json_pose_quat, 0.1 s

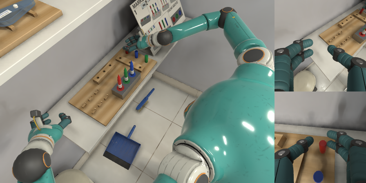R 669 -153 76, 82 29 -49, 34 -94 1, 27, tips 0 -22 145, 12 21 147, -12 21 147. L 474 372 223, 70 -43 -57, -54 -84 -2, 29, tips 0 24 145, 12 -23 146, -12 -22 146. Base. Camera 64 391 790, 40 -41 -82, -73 -69 -2
{"right": {"position": [0.669, -0.153, 0.076], "rotation": [0.081, -0.850, -0.153, -0.498], "gripper": 0.027, "thumb": [0.000, -0.022, 0.145], "index": [0.012, 0.021, 0.147], "middle": [-0.012, 0.021, 0.147]}, "left": {"position": [0.474, 0.372, 0.223], "rotation": [0.123, 0.850, -0.252, 0.446], "gripper": 0.029, "thumb": [0.000, 0.024, 0.145], "index": [0.012, -0.023, 0.146], "middle": [-0.012, -0.022, 0.146]}, "base": [0.000, 0.000, 0.000]}

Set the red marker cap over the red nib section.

{"right": {"position": [0.670, -0.153, 0.077], "rotation": [0.081, -0.849, -0.152, -0.500], "gripper": 0.026, "thumb": [0.000, -0.023, 0.145], "index": [0.012, 0.022, 0.147], "middle": [-0.012, 0.022, 0.147]}}
